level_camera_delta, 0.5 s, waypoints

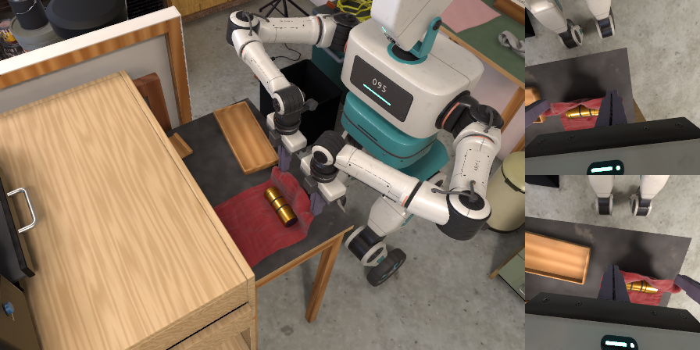R 68 975 749, 0 100 0, 50 0 -87, 2. L 151 977 602, 0 100 0, 50 0 -87, 2. Base. Camera 1064, 0 81 59, 100 -1 0

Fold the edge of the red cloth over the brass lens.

R445505469500500501499 L446505469500500500499 B499500500
